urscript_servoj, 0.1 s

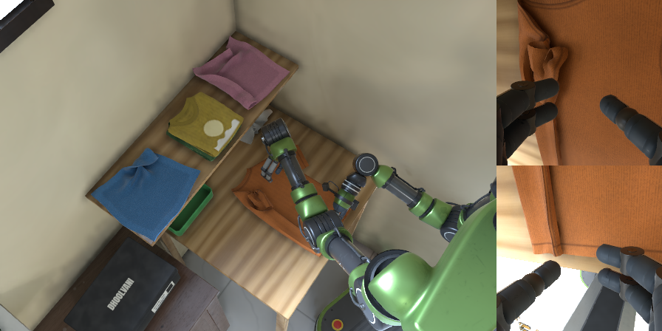R joints -18 -2 107 65 -95 104, 384 44 875, -12 40 -91, 26 -87 -42, 30, tips 0 -24 145, 12 23 146, -12 23 146. L joints -15 37 62 16 -97 116, 643 91 886, -12 40 -91, 10 -91 -41, 35, tips 0 27 146, 12 -26 147, -12 -26 147. Torso joints 633. Base. Camera 60 567 2493, 37 -24 -90, -61 -79 -4
servoj([-0.3160, -0.0354, 1.8609, 1.1416, -1.6586, 1.8083]) # right
rq_move(194) # right
set_thumb([0.000, -0.024, 0.145]) # right
set_index([0.012, 0.023, 0.146]) # right
set_middle([-0.012, 0.023, 0.146]) # right
servoj([-0.2609, 0.6525, 1.0837, 0.2789, -1.6894, 2.0201]) # left
rq_move(184) # left
set_thumb([0.000, 0.027, 0.146]) # left
set_index([0.012, -0.026, 0.147]) # left
set_middle([-0.012, -0.026, 0.147]) # left
set_torso([0.633])
set_base([0.000, 0.000, 0.0000])

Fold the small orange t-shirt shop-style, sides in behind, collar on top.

servoj([-0.3171, -0.0358, 1.8614, 1.1411, -1.6578, 1.8088]) # right
rq_move(193) # right
set_thumb([0.000, -0.025, 0.145]) # right
set_index([0.012, 0.023, 0.147]) # right
set_middle([-0.012, 0.024, 0.147]) # right
servoj([-0.1948, 0.5772, 1.2017, 0.3895, -1.7106, 1.9361]) # left
set_thumb([0.000, 0.027, 0.145]) # left
set_index([0.012, -0.026, 0.146]) # left
set_middle([-0.012, -0.026, 0.146]) # left
set_base([0.000, 0.000, -0.0003])
